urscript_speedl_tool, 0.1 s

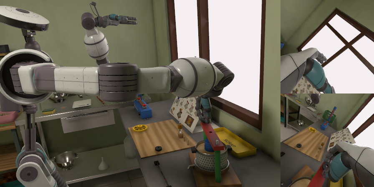R 264 416 990, 0 100 -1, -13 1 99, 27, tips 22 35 153, 34 83 154, 9 82 154. L -54 -89 1430, 92 17 -36, -36 -3 -93, 119, tips 21 14 152, 30 -130 154, 6 -130 154. Base. Camera 631, -3 26 97, 99 11 0

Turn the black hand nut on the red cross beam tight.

speedl(in_tool([0.003, -0.004, -0.003, 0.05, -0.02, 1.48]), a=5) # right
rq_move(230) # right
set_thumb([0.000, 0.012, 0.000]) # right
set_index([0.000, 0.000, 0.000]) # right
set_middle([0.000, -0.009, 0.001]) # right
speedl(in_tool([0.000, 0.000, 0.000, 0.00, 0.00, 0.00]), a=5) # left
rq_move(0) # left
set_thumb([0.000, 0.000, 0.000]) # left
set_index([0.000, 0.000, 0.000]) # left
set_middle([0.000, 0.000, 0.000]) # left
set_base([0.000, 0.000, 0.00])
